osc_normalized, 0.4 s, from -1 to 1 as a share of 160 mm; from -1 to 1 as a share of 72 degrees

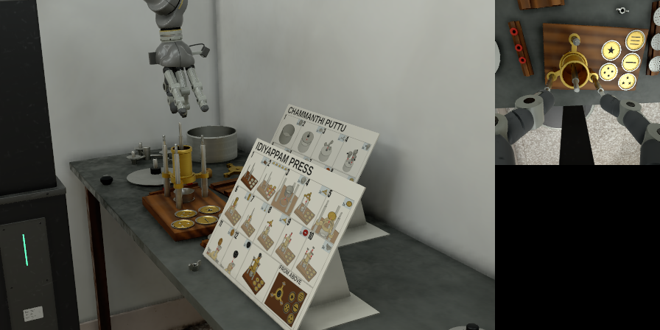R -90 -443 1071, -6 -3 -100, -100 5 6, 53, tips 0 -39 176, 30 122 159, 0 37 178, -30 124 157. Base. Camera -1775 181 1437, 86 -42 -29, -45 -89 -3

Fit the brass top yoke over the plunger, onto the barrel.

[0.283, -0.332, -0.040, 0.005, -0.010, -0.072, 0.29, 0.000, 0.000, 0.000, 0.000, 0.000, 0.000, 0.000, 0.000, 0.000, 0.000, 0.000, 0.000, 0.000, 0.000, 0.000]
